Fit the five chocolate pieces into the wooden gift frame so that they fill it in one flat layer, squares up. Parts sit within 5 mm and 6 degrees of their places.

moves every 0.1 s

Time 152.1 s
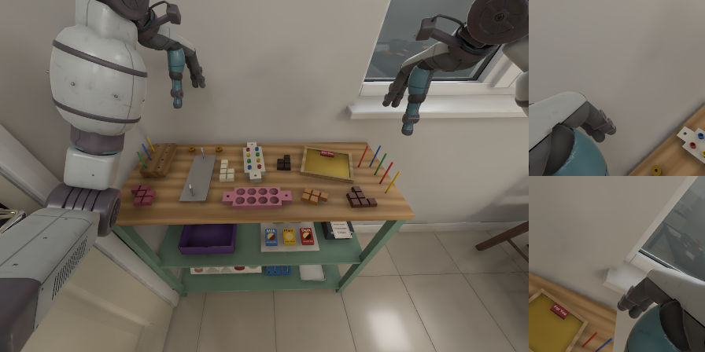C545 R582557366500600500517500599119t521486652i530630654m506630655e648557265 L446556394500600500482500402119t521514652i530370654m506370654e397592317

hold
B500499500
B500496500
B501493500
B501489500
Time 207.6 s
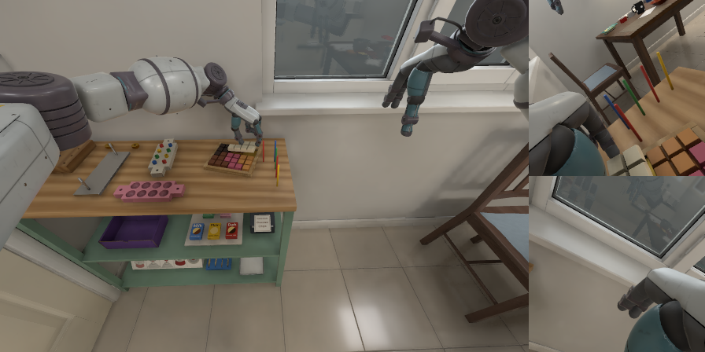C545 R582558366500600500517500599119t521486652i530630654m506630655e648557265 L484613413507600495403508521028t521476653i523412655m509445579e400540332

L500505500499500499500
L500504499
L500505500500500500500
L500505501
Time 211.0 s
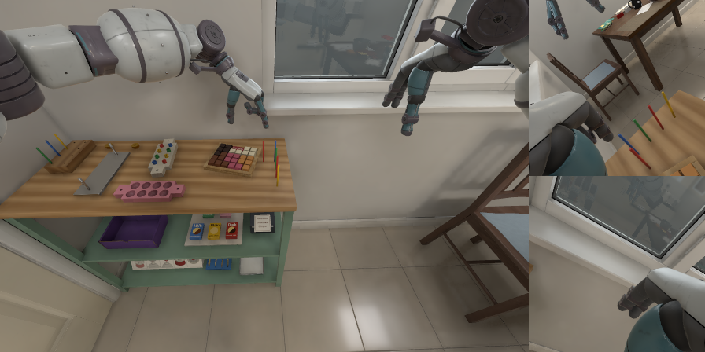C545 R582558366500600500517500599119t521486652i530630654m506630655e648557265 L484587406500600500402499521075t521507653i521378655m509445592e392523328

Li500493498m500500501
hold
hold
hold
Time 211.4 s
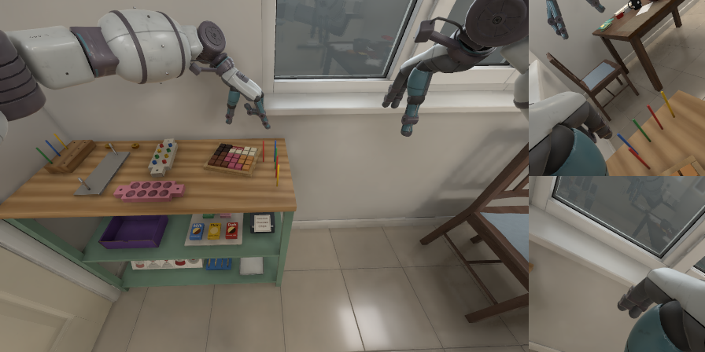C545 R582558366500600500517500599119t521486652i530630654m506630655e648557265 L484587406500600500402500521083t521513652i521374654m509445593e392523328

hold
hold
hold
hold
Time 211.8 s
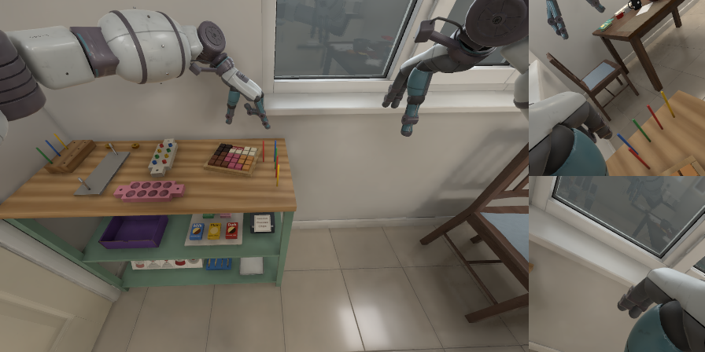C545 R582558366500600500517500599119t521486652i530630654m506630655e648557265 L484587406500600500402500521083t521513652i521374654m509445593e392523328

hold
hold
hold
hold
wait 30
done
